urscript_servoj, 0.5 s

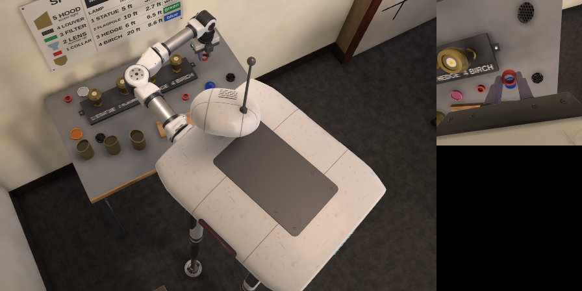R joints -1 95 90 94 85 89 104, 616 -391 123, 0 0 -100, -29 -96 0, 30. Torso joints 636. Base. Camera -163 439 1719, 25 -32 -91, -72 -69 5
servoj([-0.0167, 1.6551, 1.5731, 1.6376, 1.4866, 1.5602, 1.8170])
rq_move(186)
set_torso([0.636])
set_base([0.000, 0.000, 0.0000])

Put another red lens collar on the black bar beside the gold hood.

servoj([-0.2007, 1.6769, 1.5446, 1.5909, 1.4596, 1.5974, 2.0282])
rq_move(199)
set_base([0.000, 0.000, -0.0001])
